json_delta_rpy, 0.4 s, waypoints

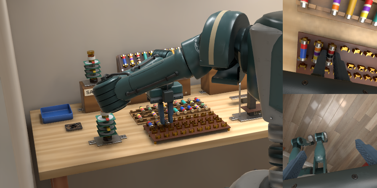R 306 -294 289, 0 0 -100, 0 -100 0, 110. L 259 498 35, 1 -1 -100, 71 -71 1, 17. Base. Camera -1017 -179 648, 81 48 -34, 49 -87 -7

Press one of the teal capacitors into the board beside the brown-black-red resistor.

{"right": {"position": {"x": 0.0, "y": -0.1, "z": 0.0}}, "left": {"position": {"x": 27.6, "y": 5.4, "z": 25.2}, "rotation": {"roll": -0.2, "pitch": 0.3, "yaw": 0.0}}}
